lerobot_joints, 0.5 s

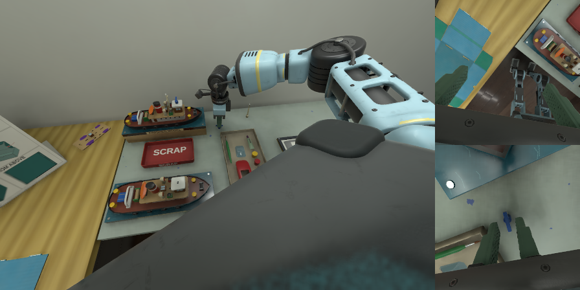R joints 116 44 -110 84 -87 71 -17, 561 -300 39, -1 0 -100, 83 -56 0, 24. L joints 12 137 35 108 137 -88 37, 399 297 402, 0 0 -100, 0 -100 0, 110. Torso joints 423. Base. Head -32 54. Camera 167 -39 520, 49 -31 -81, -54 -84 0
{"right_j1.pos": 115.7, "right_j2.pos": 43.6, "right_j3.pos": -110.3, "right_j4.pos": 83.6, "right_j5.pos": -86.9, "right_j6.pos": 70.7, "right_j7.pos": -16.6, "right_grip.pos": 22, "left_j1.pos": 11.6, "left_j2.pos": 136.6, "left_j3.pos": 35.2, "left_j4.pos": 107.6, "left_j5.pos": 137.2, "left_j6.pos": -88.3, "left_j7.pos": 37.3, "left_grip.pos": 100, "t1.pos": 422.5, "forward.pos": 0.0, "left.pos": 0.0, "turn_left.pos": 0.0, "pan.pos": -32.4, "tilt.pos": 54.4}

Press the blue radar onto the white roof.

{"right_j1.pos": 115.1, "right_j2.pos": 42.5, "right_j3.pos": -113.0, "right_j4.pos": 82.5, "right_j5.pos": -86.8, "right_j6.pos": 67.3, "right_j7.pos": -17.1, "right_grip.pos": 22, "left_j1.pos": 12.2, "left_j2.pos": 136.7, "left_j3.pos": 35.4, "left_j4.pos": 107.3, "left_j5.pos": 137.4, "left_j6.pos": -88.8, "left_j7.pos": 37.3, "left_grip.pos": 100, "t1.pos": 419.1, "forward.pos": 0.0, "left.pos": 0.0, "turn_left.pos": 0.0, "pan.pos": -32.4, "tilt.pos": 54.4}
